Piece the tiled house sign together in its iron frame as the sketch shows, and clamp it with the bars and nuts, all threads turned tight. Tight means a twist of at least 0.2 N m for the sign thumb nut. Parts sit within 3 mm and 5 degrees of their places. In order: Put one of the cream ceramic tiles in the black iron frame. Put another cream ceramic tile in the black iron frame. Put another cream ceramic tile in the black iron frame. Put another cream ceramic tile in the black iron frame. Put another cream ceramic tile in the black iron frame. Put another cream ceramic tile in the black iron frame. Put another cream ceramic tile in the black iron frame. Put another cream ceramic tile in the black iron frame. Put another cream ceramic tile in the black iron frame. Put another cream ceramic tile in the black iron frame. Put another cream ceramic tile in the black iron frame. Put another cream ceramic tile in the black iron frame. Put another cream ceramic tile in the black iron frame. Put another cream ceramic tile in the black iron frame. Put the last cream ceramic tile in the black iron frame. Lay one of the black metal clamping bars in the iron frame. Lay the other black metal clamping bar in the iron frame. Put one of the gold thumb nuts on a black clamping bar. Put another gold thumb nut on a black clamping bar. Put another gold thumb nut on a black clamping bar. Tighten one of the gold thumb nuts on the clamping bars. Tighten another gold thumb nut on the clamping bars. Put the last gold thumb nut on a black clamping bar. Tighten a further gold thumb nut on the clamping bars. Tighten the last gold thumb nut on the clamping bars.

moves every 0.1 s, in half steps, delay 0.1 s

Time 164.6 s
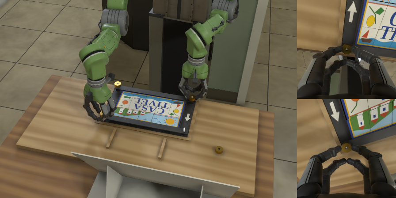C542 R455740494500600500588500452026t518479646i518521646m482509642r482490642e466689569 L539740524500600500401500513017t520517646i518484646m482495642r482505642e573688593

R512500496500416500500t500496501i500503500m500513504r500488504
R515498497500406500500t501500500r500492502
R513498501500424500500t500501500m500505501r500495501
R507498503500462500500m500503501
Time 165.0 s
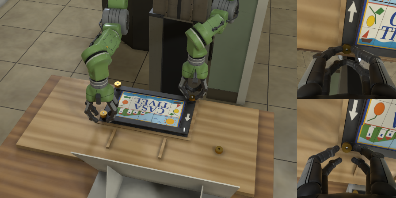C542 R457740493500600500600500510032t518476646i518524646m482521646r482478646e466688569 L539740524500600500401500512017t520517646i518484646m482495642r482505642e573688593

hold
hold
Rt500503500i500498500m500498500r500502500 Lt499473487i501536480m500525485r500475485
R502498503498502501500t500505500i500495500m500495500r500504500 Lt500490497i500514496m500509496r500491496
R502498503498504501500 Lt500501500i500500501m500499500r500501500
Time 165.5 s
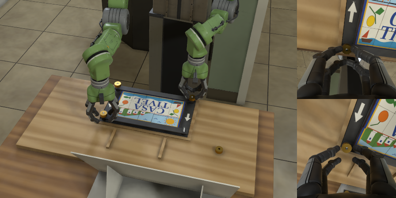C542 R457740493500600500599500514028t518479647i518522646m482522646r482479646e467688569 L539740524500600500401500512018t520517647i518483647m482495642r482505642e573688593

R502498503500504500500t500505500i500495500m500495500r500504500 Lt500501500i500499500
R500500503500504500500t501500500i500495500m500495500r500504500 L501500502500500500500t499502499i500499499m500499499r500501499
R500500503500504500500r500504500 L500498503i500498499m500499500r500501500
R500500503500504500500t500512495i500484494m500485494r500515494 L500480503t499505499i500495499m500493501r500508501
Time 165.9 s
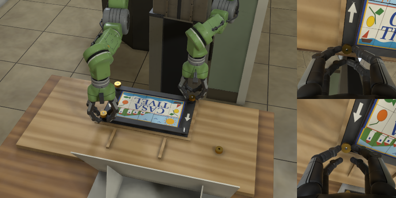C542 R458740494500600500599500511022t519480647i518518647m482516646r482483646e467688570 L539740524500600500401500512023t519520647i518481647m482493643r482507642e573688593

R500498503500508500500t500524489i500470484m500472484r500528485 L500464500500498500500t499506500i500494500m500488503r500512503
R494498502500534500500t500529485i500463478m500466479r500533480 L505468482500476500500t499504500i500496500m500487503r500513503
R490498502500558500500t500526487i500466481m500478487r500522487 L511482460500448500500m500489503r500510503
R492498503500546500500t500526488i500467482r500520489 L519492433500426500500r500506502
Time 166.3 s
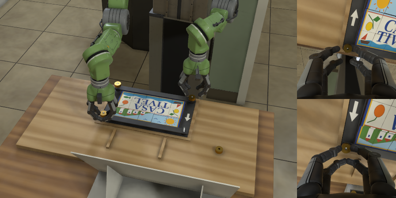C542 R456740494500600500599500488018t518483646i518516646m482504641r482495641e466689569 L540734520500600500400500494033t518525646i518476647m482480646r482520645e570688589

R497498502500520500500t501524489i500468483m500481490r500519490 L523494411500416500500t500499500m500496501r500504501
L529480395499412498500
Rt502523490i500469485m500483491r500518491 L530464386499412498500
Rt502522490i500471485m500484491r500516491 L531474383499412498500
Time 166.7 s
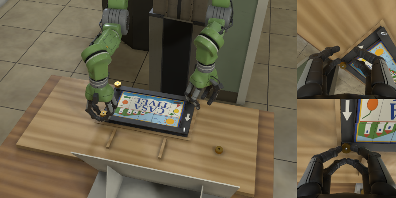C542 R456740494500600500598500480018t517483646i518517646m482505642r482494642e466689569 L546730499500600501423500436032t518524646i518476647m482477647r482524647e563689571

Rt502521491i500472486m500485492r500515492 L532498382499412498500
Rt502519492i500473487m500486493r500514493 L532520385497412500500
Rt502518492i499475488m500488493r500512494 L530528386497412500500
Rt502518493i499475489m500488494 L527532398497412500500
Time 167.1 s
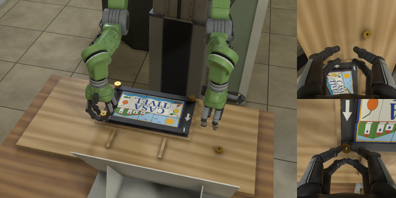C542 R456740494500600500598500480018t517483646i518517646m482505642r482494642e466689570 L553733473500600501478501403032t518524646i518476647m482476647r482524647e561690547

Rt502517493i499476489m500489494r500511495 L522530416497416500500
Ri499477490m500489495r500510495 L514522446496436498500
R500498503i499478490m500490495 L507512471496462498500
Rt501516494i499478491r500509496 L500506490497484500500
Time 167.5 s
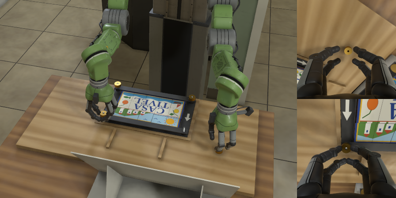C542 R456740494500600500598500480019t517482646i518517646m482505642r482494642e466689570 L556738460500600501525501403032t518524646i518476647m482476647r482524647e561690535

Ri499478491m500491496
Ri499479491
Ri499479491m500492496r500508496
Rt501515494i499480491
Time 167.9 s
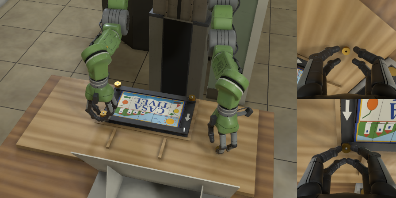C542 R456740494500600500598500480019t517482647i518517646m482505643r482494642e466689570 L556738459500600500526500404032t518524646i518476647m482476647r482524647e561690535

Rt501514495i499481492m500493497r500506497
Ri498482492m500494497
Rt502513495i498482492 L499498506
Ri498482493r500506498
Ri498483493m500495498r500505498
Ri498483493
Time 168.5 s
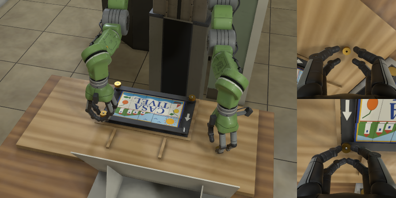C542 R456740494500600500598500480019t518482647i518517646m482506643r482493643e466689569 L556738460500600500526500403032t518524646i518476647m482476647r482524647e561690536

Ri498483493
R497498502500520500500t501521490i498472486m500484491r500516491 Lt500496500i500506500m500505500r500495500
R492500506499554498500t501531483i498459474m500472480r500528481 L500502503
R492500506499560498500t501533481i498456471m500469477r500531478 Lt500496500m500505500
R495498503500534500500i498456471m500470478r500530479 Lt500496500i500504500m500504500r500496500
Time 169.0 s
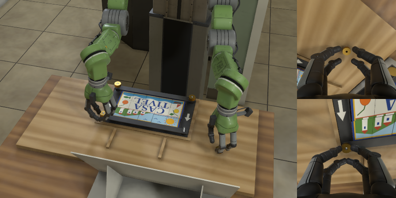C542 R455740494500600500589500455018t517483646i518517646m482504642r482495642e466690570 L556739460500600500526500403023t518520646i518481647m482481647r482520647e561690536

Ri498456471 L498506501t500497499i500506498m500505498r500495498
Ri498456471 L500522500t500488496i500518493m500517493r500482493
Rt503532482i498456471 L500530503t500499500i500503499m500502499r500498499
Ri498456471 L501526504t500493498i500510496m500510497r500490497
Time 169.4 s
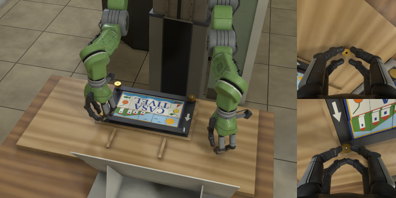C542 R455740494500600500588500452018t516483646i518517646m482504642r482495642e466690570 L556743460500600501526501403003t518512644i518493643m482492643r482508643e561691536

Ri498456471 L500514503t500505503i500491504m500492504r500508504
Ri498456471
Ri498456471 Lr500508503
Ri497456471
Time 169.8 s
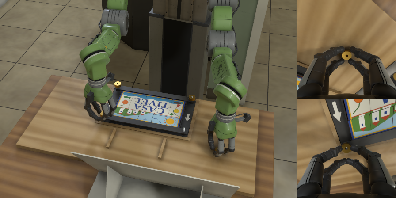C542 R455740494500600500588500452018t517483646i518517646m482504642r482495642e466690570 L556745460500600500526500403015t518516647i518485646m482485646r482515646e561692536

Ri497456471
Rt501517493i498475489m500484491r500516491
Rt500501500i500499500m500499500r500501500
Rt500499500i500501500m500501500r500499500
R500500503500502500500t500499500i500501500m500501500r500499500
R500500503500500500500t501499499i500501499m500501499r500499499
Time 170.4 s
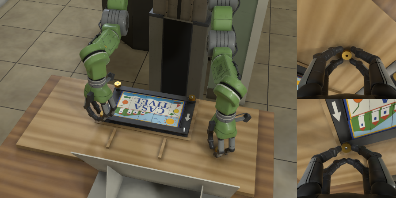C542 R455740494500600500588500452023t517481647i518520647m482507643r482493642e466690570 L556745460500600500526500403017t518516647i518484647m482484646r482516646e561692536

Rt501498500i500502500m500502500r500498500
R501488504t501494500i500506500m500511502r500490502
R501470504500502500500t501493500m500513503r500487503
R500464507500484500500t501496500i500503500m500513503r500487503
R503472515500450500500t501500500m500509502r500491502
